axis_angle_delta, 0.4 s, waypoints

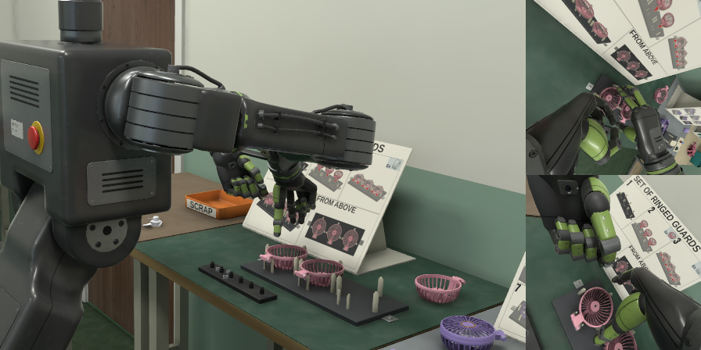R 527 108 107, 0 -1 -100, 87 49 0, 96, tips 15 -12 123, 24 101 126, 7 106 126, -10 40 66, -21 39 59. L 497 159 179, -10 -98 -19, -42 -13 90, 1, tips 17 -34 107, 20 -53 109, 7 -45 62, -10 -43 56, -22 -41 51. Base. Camera -434 -1047 555, 60 77 -22, 80 -60 3

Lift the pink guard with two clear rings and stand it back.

right position: 0.0 0.5 -4.5; rotation: 0.47 -0.49 -0.74 0.7; gripper: 9.5; thumb: 0.0 0.1 0.0; index: 0.0 0.4 -0.2; middle: 0.0 0.0 0.0; ring: 0.0 0.0 -0.1; little: 0.0 0.0 0.0
left position: 0.0 0.0 0.0; rotation: 0.65 -0.43 -0.62 0.2; gripper: 0.0; thumb: 0.0 -0.3 -0.3; index: 0.1 0.8 -0.5; middle: 0.0 0.1 0.1; ring: 0.0 0.1 0.0; little: 0.0 0.0 0.0
base: 0.0 0.0 0.0
